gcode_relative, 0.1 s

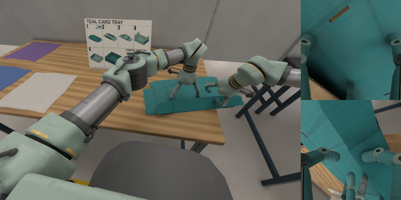R 578 -233 841, 43 11 -90, -65 73 -22, 45, tips 0 -30 133, 26 15 133, -26 15 132. L 590 -77 815, 0 0 -100, 97 26 0, 142, tips 0 82 147, 72 -41 146, -70 -41 147. Base. Head 10 48. Camera 98 13 1279, 65 12 -75, 18 -98 0

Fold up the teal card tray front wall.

T1 G91 G1 X-0.5 Y0.0 Z0.7 A0.0 B0.0 C0.0 S44.3
T2 G91 G1 X0.0 Y0.0 Z0.0 A0.0 B0.0 C0.0 S132.0
